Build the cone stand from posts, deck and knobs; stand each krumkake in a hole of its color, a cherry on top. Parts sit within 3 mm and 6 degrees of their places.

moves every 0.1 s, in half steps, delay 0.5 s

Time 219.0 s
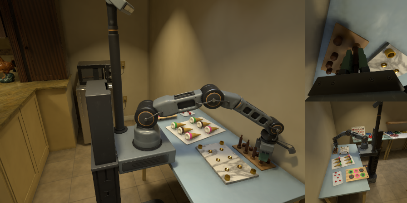C521 R647657438500600501448501414015e571571442

R413488458500492500500
R409492458498492502500
R408496455498492502500
R408498455500492502500
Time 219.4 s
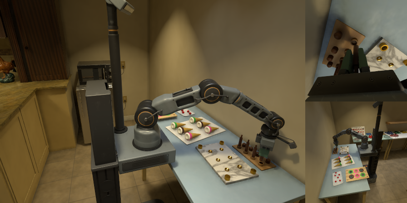C521 R644648437500600501449501414015e567563442

R408498455500492502500
R410502456500492502500
R411506458500492500500
R419510461500492500500
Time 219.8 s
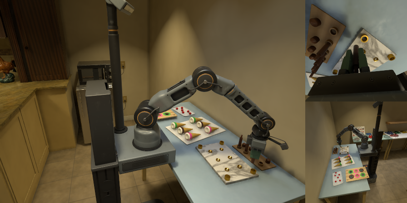C521 R627645428501600500454500411015e557547438

R440514470500494502500
R462518482
R483512491
hold
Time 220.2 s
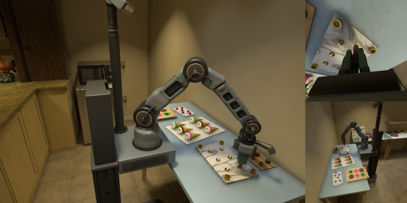C521 R606645418500600500459500409015e546537434

R500500500
hold
R502500500500498500500
R502502502502498502500
